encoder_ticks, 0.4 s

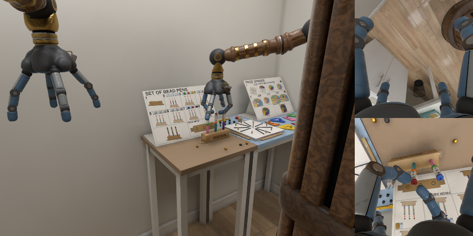R joints 42 47 -103 89 47 -80 16, 598 -106 945, 0 0 -100, 77 64 0, 21, tips 0 -20 163, 145 0 159, 0 20 163, -143 0 161. L joints 107 61 -106 114 57 -88 117, 419 572 1090, 0 0 -100, 26 -97 0, 195, tips 0 110 179, 110 0 179, 0 -110 179, -110 0 179. Torso joints 658. Base. Camera -261 470 1225, 89 -37 -28, -39 -92 -2
2524,2586,881,3065,2578,1134,2235,21,0,-20,163,145,0,159,0,20,163,-143,0,161,3265,2741,837,3347,2695,1041,3380,195,0,110,179,110,0,179,0,-110,179,-110,0,179,658,0,0,2048

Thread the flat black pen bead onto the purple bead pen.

2523,2587,882,3067,2579,1132,2236,21,0,-20,163,146,0,157,0,21,164,-146,0,157,3265,2741,837,3347,2695,1041,3380,195,0,110,179,110,0,179,0,-110,179,-110,0,179,658,0,0,2048
